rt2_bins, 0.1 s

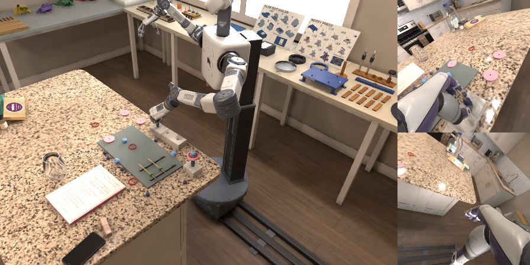R 338 -525 261, 0 0 -100, 100 0 0, 96, tips 15 -12 123, 21 106 124, 4 106 125, -13 107 122, -28 104 102. L 460 164 78, -2 -28 -96, -100 8 0, 12, tips 15 -27 124, 15 -63 126, 7 -44 66, -10 -41 59, -21 -41 54. Base. Camera 717 1505 1072, -27 -74 -62, -95 32 3

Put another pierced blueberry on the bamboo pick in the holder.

0 128 128 128 128 128 128 0 128 128 128 128 128 128 128 128 128 128 128 128 128 128 128 128 128 128 128 128 128 219 128 128 128 128 127 128 128 128 130 128 128 130 127 128 130 128 128 128
